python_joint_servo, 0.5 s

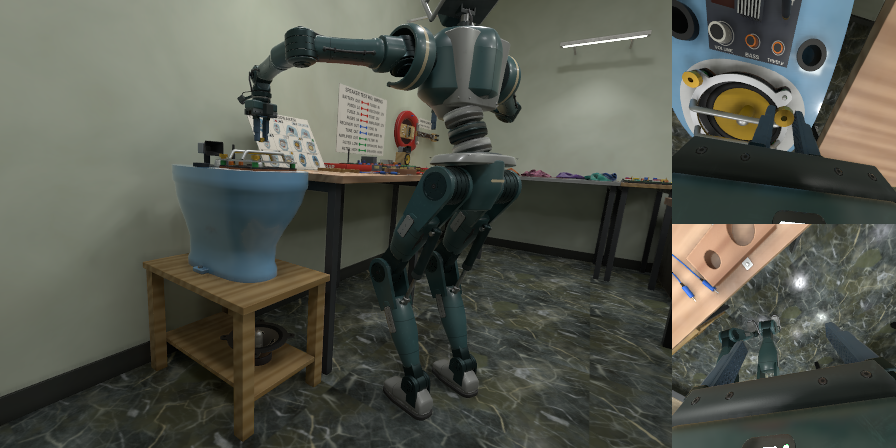R joints 57 66 -38 126 92 -115 55, 347 -297 1023, -1 0 -100, 0 -100 0, 110. L joints 62 82 -65 84 86 -87 24, 407 544 917, 0 0 -100, 38 -92 0, 25. Torso joints 391. Base. Camera -795 940 846, 84 -51 -18, -51 -86 5
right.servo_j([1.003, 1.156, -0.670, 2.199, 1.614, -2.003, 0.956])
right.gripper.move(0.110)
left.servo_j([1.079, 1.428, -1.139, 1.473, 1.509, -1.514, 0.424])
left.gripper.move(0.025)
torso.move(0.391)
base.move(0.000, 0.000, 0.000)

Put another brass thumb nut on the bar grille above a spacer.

right.servo_j([1.004, 1.155, -0.670, 2.199, 1.615, -2.004, 0.957])
left.servo_j([1.139, 1.424, -1.283, 1.465, 1.521, -1.429, 0.430])
left.gripper.move(0.009)
